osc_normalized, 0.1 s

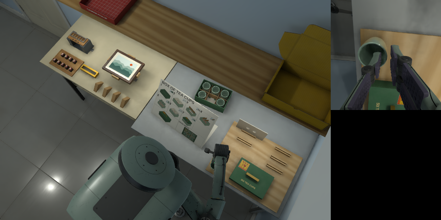R 457 -179 91, 0 0 -100, 98 21 0, 16. Base. Camera 58 -269 1763, 25 30 -92, 65 -76 -7

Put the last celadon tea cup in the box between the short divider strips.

[-0.001, 0.001, -0.022, 0.000, 0.002, -0.006, 0.73, 0.000, 0.000, 0.000]
